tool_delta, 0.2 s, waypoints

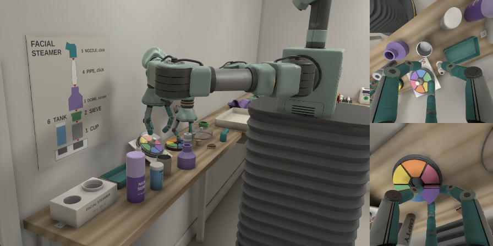R 23 464 1351, 0 100 0, 100 0 7, 37, tips 0 -28 147, 23 13 146, -22 13 146. L -91 333 1070, 0 100 0, -44 0 -90, 48, tips 0 32 146, 28 -16 146, -27 -16 146. Base. Camera 502, 1 28 96, 100 -4 0

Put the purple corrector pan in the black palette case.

R500501509500500500485t500507497i498496499m504494498 L500500500500500500501t500500500i500500500m501501500 B500500500
